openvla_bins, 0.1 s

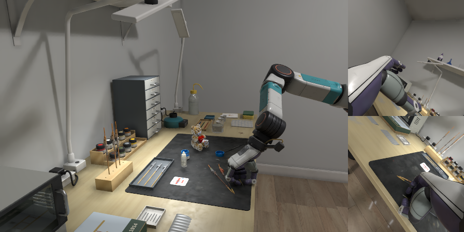R 223 231 856, 10 98 19, -99 11 -2, 1, tips 17 33 104, 19 60 102, 7 37 87, -9 31 78, -18 32 70. L 468 -81 600, -83 -1 55, 54 20 82, 93, tips 15 10 122, 21 -103 119, 4 -105 123, -13 -106 119, -28 -101 98. Camera 440, -3 -97 -25

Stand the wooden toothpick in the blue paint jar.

128 126 127 128 128 128 0 128 131 128 129 123 126 128 128 128 128 128 128 128 128 128 128 128 128 128 128 128 255 128 128 128 128 128 128 128 128 128 128 128 128 128 128 128
